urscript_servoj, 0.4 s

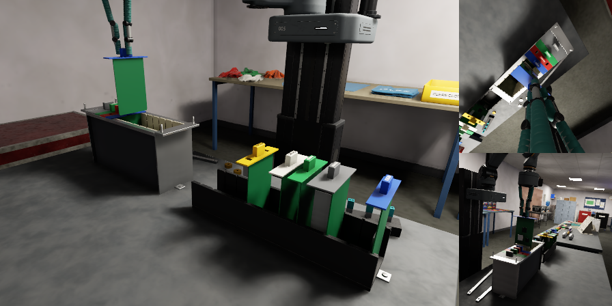R joints 49 -22 43 81 -18 66 -45, 551 -312 376, -1 0 -100, 1 -100 0, 20. Torso joints 972. Base. Camera 1069 476 408, -74 -57 -36, -62 79 2
servoj([0.8533, -0.3923, 0.7579, 1.4136, -0.3176, 1.1446, -0.7787])
rq_move(216)
set_torso([0.972])
set_base([0.000, 0.000, 0.0000])

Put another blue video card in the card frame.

servoj([0.8561, -0.3946, 0.7987, 1.4284, -0.2947, 1.0786, -0.7591])
rq_move(255)
set_base([0.000, 0.000, 0.0002])
